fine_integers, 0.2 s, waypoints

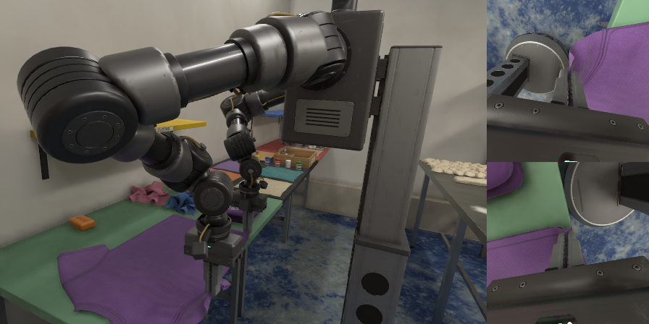R 271 -18 36, -3 0 -100, -100 0 3, 4. L 203 343 75, -2 0 -100, 100 0 -2, 4. Base. Camera -39 797 467, 38 -90 -23, -92 -40 6
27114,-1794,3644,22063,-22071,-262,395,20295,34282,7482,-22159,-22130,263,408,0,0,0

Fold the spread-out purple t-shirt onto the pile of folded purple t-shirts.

28097,-1829,4332,21974,-21979,-595,0,22699,34372,8764,-22064,-22037,492,0,0,0,5
